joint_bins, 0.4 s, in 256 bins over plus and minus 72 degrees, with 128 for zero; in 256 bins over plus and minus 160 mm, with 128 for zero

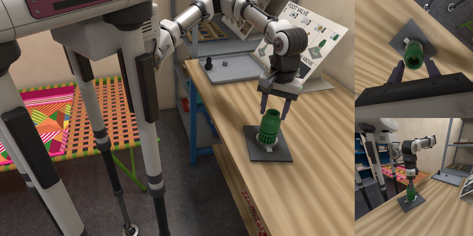R joints -3 108 88 121 -107 -82 -129, 451 -352 133, -1 -1 -100, -20 98 -1, 52. Torso joints 620. Base. Camera -198 -593 621, 55 56 -62, 69 -72 -4

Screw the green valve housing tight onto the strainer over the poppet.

128 128 128 128 128 128 126 27 128 128 128 128
